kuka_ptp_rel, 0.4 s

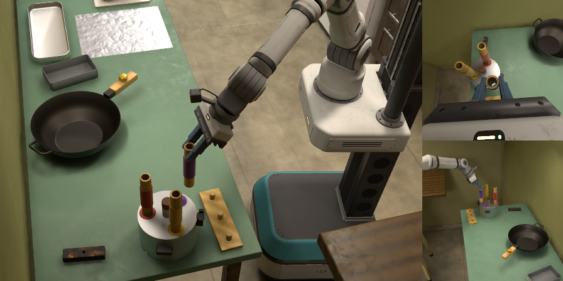R joints -50 30 79 -28 45 -129, 566 486 279, 55 14 -82, 25 -97 0, 26. Torso joints 511. Camera 599 1373 1250, -6 -69 -72, -100 4 5

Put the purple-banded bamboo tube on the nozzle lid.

PTP_REL {A1 0.59, A2 3.91, A3 -5.83, A4 1.14, A5 1.44, A6 -1.90}
GRIP(1.4)
